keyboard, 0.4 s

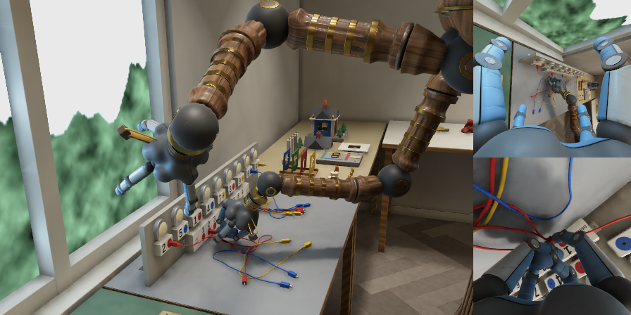R -78 707 1395, -60 77 24, -71 -64 28, 0, tips 0 18 152, 13 0 178, 0 -24 110, -14 0 177. L -169 308 955, -33 51 79, -47 -82 33, 195, tips 0 110 179, 110 0 179, 0 -110 179, -110 0 179. Base. Camera 747, -1 29 96, 100 3 0

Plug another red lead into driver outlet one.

R> a4 w2 i1
